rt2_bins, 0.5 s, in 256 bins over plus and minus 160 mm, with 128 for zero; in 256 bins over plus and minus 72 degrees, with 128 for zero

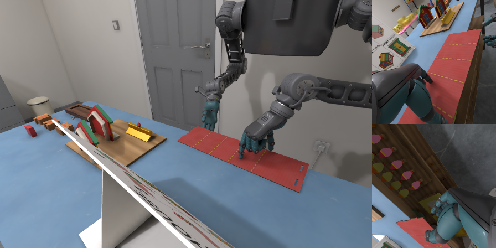R 387 -176 1, 94 33 1, 1 0 -100, 43, tips 15 18 124, 21 76 125, 4 76 125, -12 76 122. L 468 68 20, -6 5 -100, -76 64 8, 61, tips 15 4 124, 15 -100 125, 6 -44 75, -10 -40 66. Base. Camera 979 186 397, -69 -53 -48, -59 81 -5

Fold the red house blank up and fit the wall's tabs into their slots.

0 145 138 129 128 128 125 176 128 135 127 128 123 127 128 126 128 128 126 128 136 134 151 123 135 114 98 128 128 128 127 123 127 128 128 128 128 128 128 128 128 128
